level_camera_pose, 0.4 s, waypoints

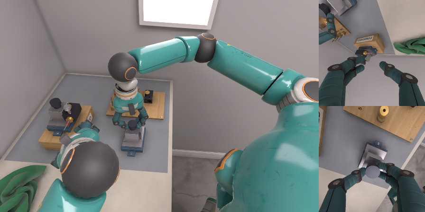R -74 483 360, 2 100 0, 93 -2 38, 23, tips 0 -20 144, 12 20 146, -12 19 146. L -199 385 231, -50 65 57, -57 25 -79, 34, tips 0 26 146, 12 -25 147, -12 -25 147. Base. Camera 587, 3 73 68, 100 -4 0
R481621340502600500593498538023t500500500i500500500m500500500 L450596308450565557443525421034t500500500i500500500m500500500 B500500500

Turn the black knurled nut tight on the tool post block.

R481621341500600499594499466008t500517493i500484495m500487496 L450596307450565557443525421034t500501499 B499500500
